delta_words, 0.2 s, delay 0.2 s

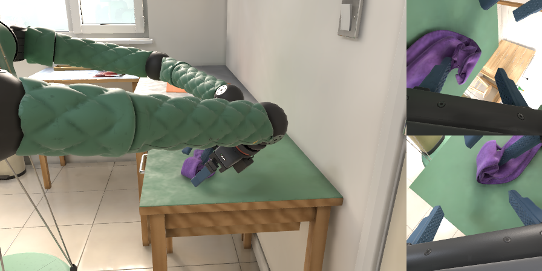R 20 385 772, -53 74 41, 62 0 79, 106. L -27 388 864, -49 62 -62, -38 -79 -49, 72. Base. Camera 1220, 0 35 94, 100 0 0

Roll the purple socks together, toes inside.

R right 0 L right 14 up 10 away 7 tipaway 5 tipright 4 open 4 B500500500
